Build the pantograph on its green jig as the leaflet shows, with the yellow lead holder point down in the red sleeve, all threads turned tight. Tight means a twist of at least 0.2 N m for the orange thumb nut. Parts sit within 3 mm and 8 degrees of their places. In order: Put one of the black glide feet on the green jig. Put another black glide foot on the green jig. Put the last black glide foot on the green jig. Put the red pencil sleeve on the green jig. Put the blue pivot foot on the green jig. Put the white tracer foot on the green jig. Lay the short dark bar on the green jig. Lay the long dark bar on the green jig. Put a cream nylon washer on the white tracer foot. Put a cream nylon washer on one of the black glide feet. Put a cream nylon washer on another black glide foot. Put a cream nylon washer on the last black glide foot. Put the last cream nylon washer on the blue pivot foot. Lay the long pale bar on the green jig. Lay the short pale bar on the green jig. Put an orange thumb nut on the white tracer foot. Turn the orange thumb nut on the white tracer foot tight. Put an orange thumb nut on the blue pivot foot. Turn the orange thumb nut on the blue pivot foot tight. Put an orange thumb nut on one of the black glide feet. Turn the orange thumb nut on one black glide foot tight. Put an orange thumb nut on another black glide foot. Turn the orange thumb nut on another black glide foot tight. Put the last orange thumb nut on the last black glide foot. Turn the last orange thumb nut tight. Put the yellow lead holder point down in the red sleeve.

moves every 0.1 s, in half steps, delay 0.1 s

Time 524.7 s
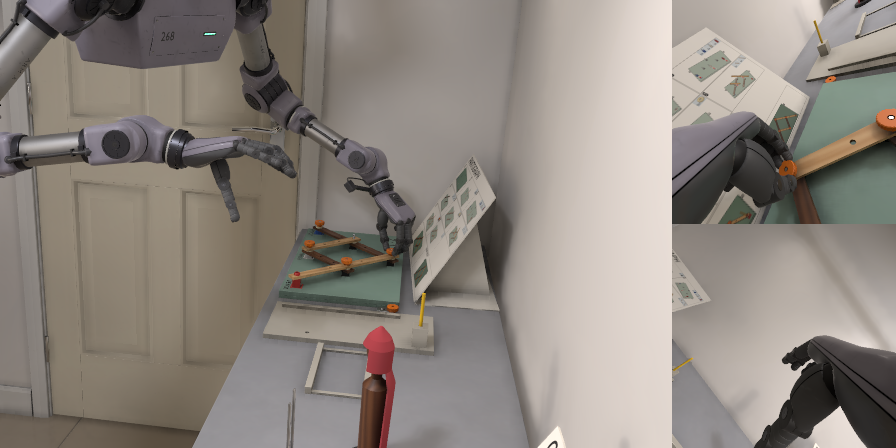C518 R473585547566571474575436514096t515488623i526605624m505606625r484606622l460602603e343571547 L541656686500600500433500574017t514469624i522437626m505438625r488457556l472460551e458568725

L502500501499564502500
L502500501499564502500
L502500501500564500500
L502500501500564500500t506461480i498523490m500518491
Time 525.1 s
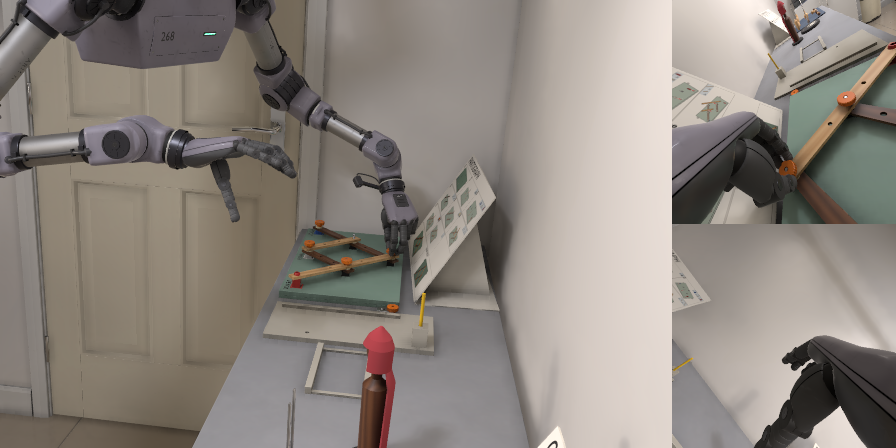C518 R473585547566571474575436514096t515488623i526605624m505606625r484606622l460602603e343571547 L541656687500600500472500596017t514469624i522437626m505438625r488457556l472460551e468567723

L502500501500564500500
L503500499499564502500
L501500498501564503500
L501500498502556501500
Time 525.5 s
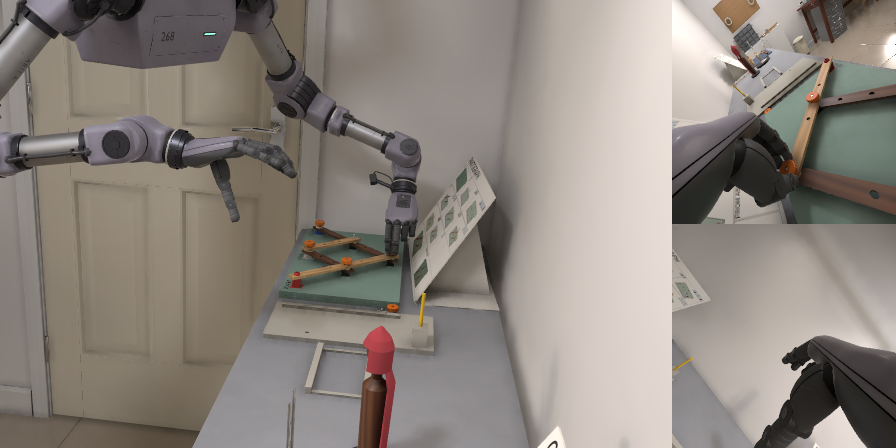C518 R473585547566571474575436514096t515488623i526605624m505606625r484606622l460602603e343571547 L541656687500600499518501598017t517469624i522437626m505438625r488457556l472460551e478571715

L500500500500534500500
Lt500461480m500516492
L498500499
hold
